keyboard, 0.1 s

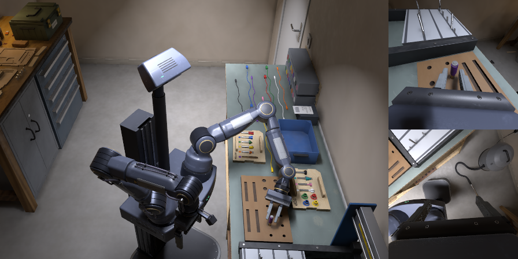R -18 1068 684, 0 100 0, -52 0 -85, 110. L 349 1364 942, -37 52 -77, -90 -1 43, 27. Base. Camera 1426, 0 66 75, 100 0 0

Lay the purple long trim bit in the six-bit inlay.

L> x16
